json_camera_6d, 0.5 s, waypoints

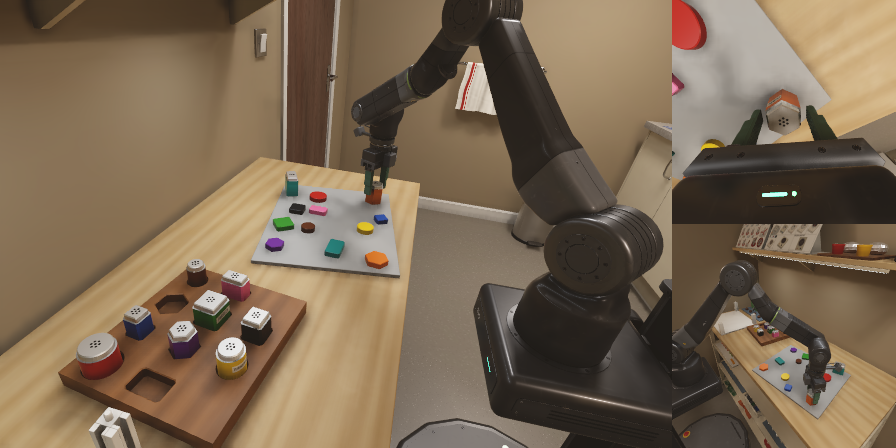R 116 -109 1091, -8 87 49, 66 -33 68, 63. Camera 497, 8 -86 -50
{"arm": {"position": [0.116, -0.109, 1.091], "rotation": [-0.750, -0.376, 0.544, 0.657, -0.329, 0.679], "gripper": 0.063}}

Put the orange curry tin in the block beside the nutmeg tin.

{"arm": {"position": [0.116, -0.107, 1.092], "rotation": [-0.750, -0.375, 0.545, 0.657, -0.328, 0.679], "gripper": 0.034}}
